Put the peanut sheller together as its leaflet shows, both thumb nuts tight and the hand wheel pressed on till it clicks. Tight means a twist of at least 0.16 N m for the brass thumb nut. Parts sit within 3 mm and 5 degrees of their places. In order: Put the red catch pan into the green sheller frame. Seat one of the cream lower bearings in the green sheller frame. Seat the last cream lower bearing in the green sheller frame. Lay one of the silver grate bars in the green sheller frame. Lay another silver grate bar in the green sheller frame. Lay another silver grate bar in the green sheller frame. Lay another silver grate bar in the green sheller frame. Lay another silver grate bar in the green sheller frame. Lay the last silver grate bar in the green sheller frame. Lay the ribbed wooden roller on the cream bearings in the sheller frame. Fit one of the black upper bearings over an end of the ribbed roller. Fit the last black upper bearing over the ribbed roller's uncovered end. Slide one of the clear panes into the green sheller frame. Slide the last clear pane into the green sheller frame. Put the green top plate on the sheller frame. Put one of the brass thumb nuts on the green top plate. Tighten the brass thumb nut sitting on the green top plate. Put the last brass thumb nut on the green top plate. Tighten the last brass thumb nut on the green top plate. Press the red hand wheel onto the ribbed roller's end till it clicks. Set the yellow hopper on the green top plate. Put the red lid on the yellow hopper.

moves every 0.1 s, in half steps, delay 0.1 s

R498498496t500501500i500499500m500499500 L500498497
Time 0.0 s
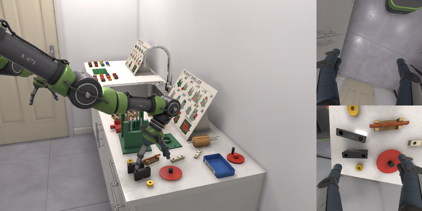C523 R497658476500600500580500560126t500425646i512574647m488574647e440572445 L329658627500600500420500440126t500575645i512426647m488426647e325584555

R507498500506502492500t500509500i500491500m500491500 L501492496506508499500
R521496508512504479500t500512500i500488500m500488500 L501484491514520498500
R536486515522506464500t500511500i500489500m500489500 L505472482524536497500
R545470516529508452500t500510499i500490499m500490499 L509462472531550497500
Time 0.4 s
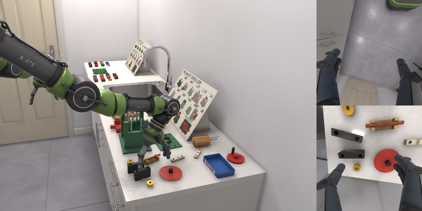C523 R500658477509599505580490559109t500436646i512562647m488562647e436577443 L329657627501600506415504447126t500575645i512426647m488426647e324589548

R544446514536510442500t500511500i500489500m500489500 L516452463538558502500
R536420508540512435500t500511500i500489500m500489500 L519448455541562504500
R520398502543512435500t500512500i500488500m500488500 L523446450544564507500
R505382493541512438500t500511500i500489500m500489500 L527444443544562511500
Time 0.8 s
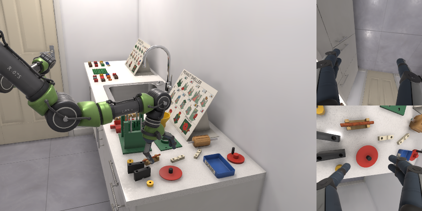C523 R507647480542588524574452547082t500450646i512549647m488549647e421591433 L332649621506596526403511480126t500575645i512426647m488426647e321599527

R492380487538512446500t500511500i500489500m500489500 L531446441539552510500
R484394484530508457500t500511500i500488500m500488500 L531458446526534508500
R483418486522506469500t500512500i500488500m500488500 L525472457
R489452492t500504500i500497500m500497500 L517486473
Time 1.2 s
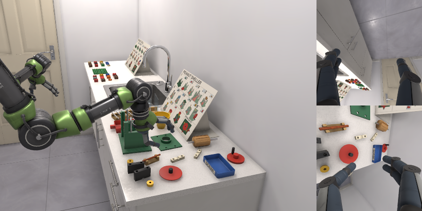C523 R506629478565568535559427533055t500463646i512535647m488535647e407599425 L337641612509591541400507505126t500575645i512426647m488426647e317603510

R495478497507502490500t500512497i500491498m500491498
Rt500505500i500495500m500495500
R498498499501500498500t500512497i500490498m500490498
Rt500499501i500500501m500500501
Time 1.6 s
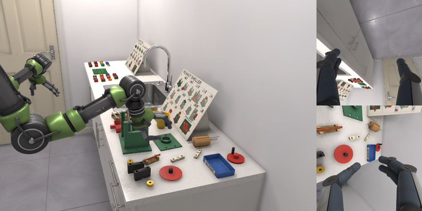C523 R506626478568564536557423530038t500473645i512528646m488528646e405600424 L338641611509591541400507506126t500575645i512426647m488426647e317603509

Ri500501501m500501501
hold
Ri500501500m500501500 L497498498
R498498496 L497498498
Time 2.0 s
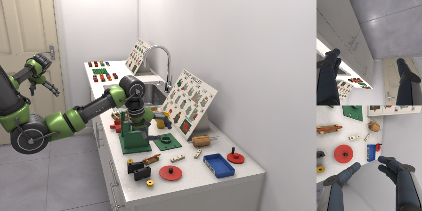C523 R506626478568564536557423530041t500470645i512529647m488529647e404600424 L338641611509591541400507506126t500575645i512426647m488426647e317603509

hold
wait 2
B501501499
B506504497
B513508492
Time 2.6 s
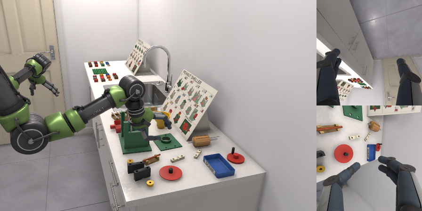C523 R506626478568564536557423530041t500470645i512529647m488529647e404600424 L338640611509591541400507506126t500575645i512426647m488426647e317603509

B522514487
B531519482
B539523478
R502502508 B545527474
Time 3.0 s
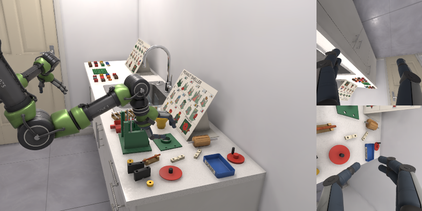C523 R511625481569564533558423527041t500470645i512529647m488529647e408600431 L350640621511591541401507510126t500575645i512426647m488426647e323603519

B550530471
B553532469
B556533468
B557534467
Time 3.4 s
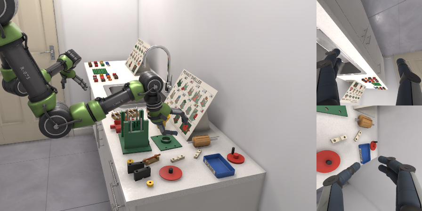C523 R526626490572564526560423522041t500470645i512529647m488529647e418600451 L380641646515591539402507520126t500575645i512426647m488426647e344603548

B557534467
L499498497 B555533468
B552531470
B547528472
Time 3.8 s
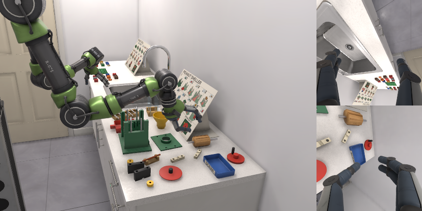C523 R541626497574564519562423516041t500470645i512529647m488529647e430600468 L410641666518591538405507529126t500575645i512426647m488426647e365603571

B542525475
B535521479
B527517484
B518512489
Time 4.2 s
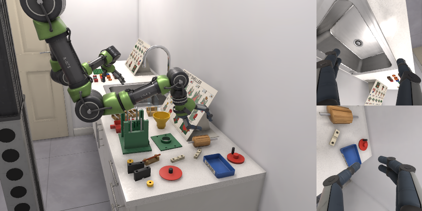C523 R551626500575564514563423512041t500470645i512529647m488529647e437600478 L431641677521591536407507535126t500575645i512426647m488426647e380603585

B510506494
hold
hold
hold
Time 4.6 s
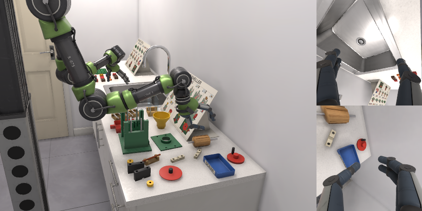C523 R552626500575564514563423511041t500470645i512529647m488529647e439600480 L434640678521591536407507536126t500575645i512426647m488426647e382603587

hold
hold
hold
hold
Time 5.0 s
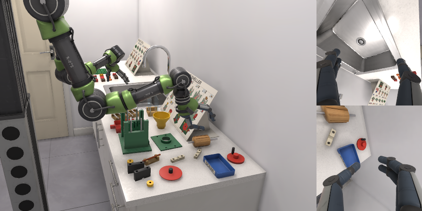C523 R553626500575564514563423511041t500470645i512529647m488529647e439600480 L434641678521591536407507536126t500575645i512426647m488426647e383603588

hold
hold
R497498497
B495499500
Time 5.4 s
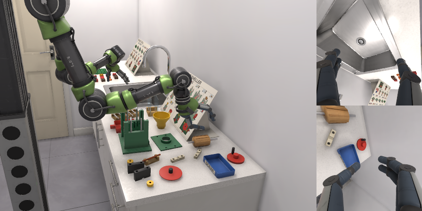C523 R552626500575564514563423511041t500470645i512529647m488529647e439600480 L434640678521591536407507536126t500575645i512426647m488426647e382603588

B491498500
B491498500
hold
hold
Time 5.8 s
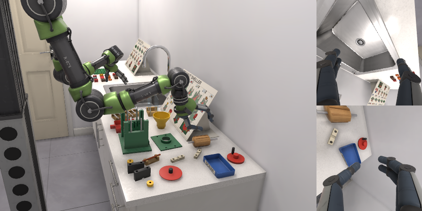C523 R549625498576564514563423511041t500470645i512529647m488529647e437600478 L431640676521591536407507536126t500575645i512426647m488426647e380603586

hold
hold
hold
hold
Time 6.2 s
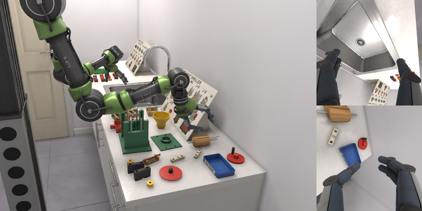C523 R551626499575564513563423511041t500470645i512529647m488529647e437600478 L432641677521591536407507536126t500575645i512426647m488426647e380603586

hold
hold
hold
hold
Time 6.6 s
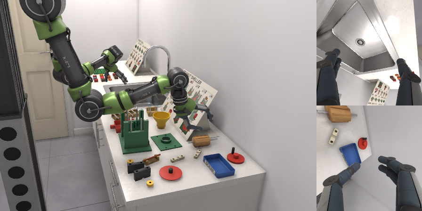C523 R549626498576564514563423511041t500470645i512529647m488529647e437600478 L431640677521591536407507536126t500575645i512426647m488426647e380603586

hold
R479488513508512500500
R455476526519522499500
R420472549527528500500
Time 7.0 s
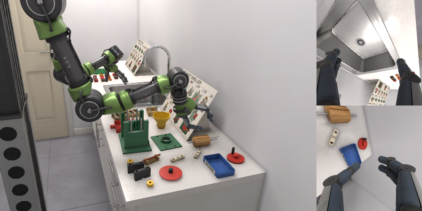C523 R548624500576564512564423505041t500470645i512529647m488529647e435600478 L432641677521591536407507536126t500575645i512426647m488426647e380603586

R394476568530528503500
R377484582532524505500
R369490588531520509500
R367498587528514513500
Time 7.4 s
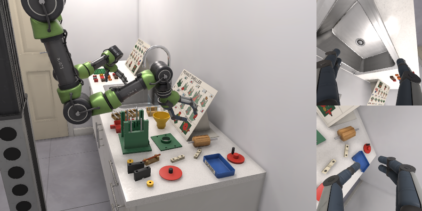C523 R532621510577563511564425485041t500470645i512529647m488529647e425603478 L432640677521591536407507536126t500575645i512426647m488426647e380603586

R367502587524508516500
R367506587520504517500
R367508587519500520500
R367512587514496521500
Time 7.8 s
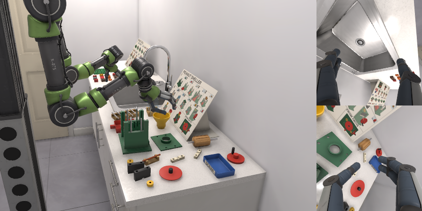C523 R507622527571568516570435471041t500470645i512529647m488529647e410604474 L432641677521591536407507536126t500575645i512426647m488426647e380603586

R369516588512492522500
R369520588510490524500
R369522588507488525500
R370528586503484524500
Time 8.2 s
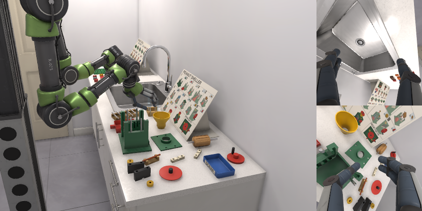C523 R486625542561576523579446470041t500470645i512529647m488529647e405604470 L432641677521591536407507536126t500575645i512426647m488426647e380603586

R370532586499478523500
R372538585494472519500
R372544585488464517500
R376552584485458514500
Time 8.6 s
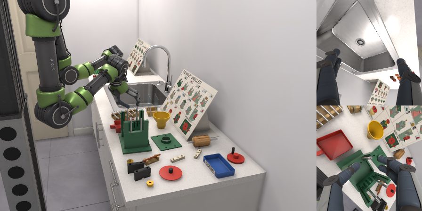C523 R465631556549583528587454483042t500470645i512529647m488529647e406604470 L432640677521591536407507536126t500575645i512426647m488426647e380603586

R379564582479456513500
R389578577473458515500
R401590570464460516500
R427594553457468518500
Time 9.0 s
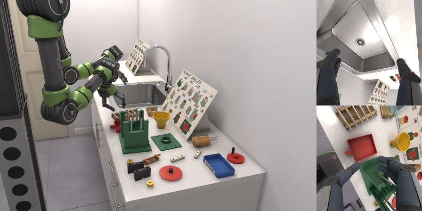C523 R446643569536590525591461510042t500470645i512529647m488529647e411604478 L432640677521591536407507536126t500575645i512426647m488426647e380603586

R454586536453474517500
R476558518465484512500
hold
hold
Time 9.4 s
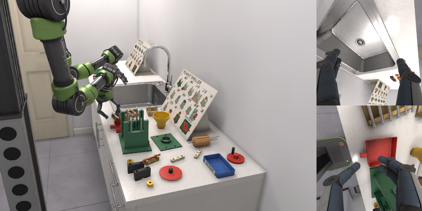C523 R440655574527596509592472528042t500470645i512529647m488529647e414602492 L432641677521591536407507536126t500575645i512426647m488426647e380603586

hold
hold
hold
hold
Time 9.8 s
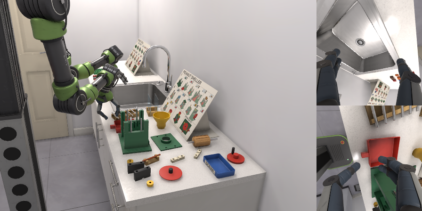C523 R439655574526596508592472528042t500470645i512529647m488529647e414602492 L432640677521591536407507536126t500575645i512426647m488426647e380603586

hold
R500498500
hold
hold
hold
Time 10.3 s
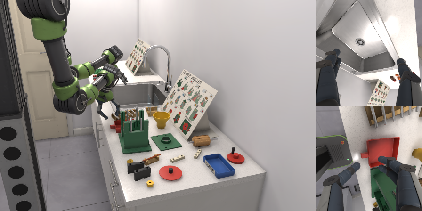C523 R440655574526596508592472528042t500470645i512529647m488529647e415602492 L432641677521591536407507536126t500575645i512426647m488426647e380603586

R502522499500502500500
R504546501
R506570502
R506576502500502500500 L499498498
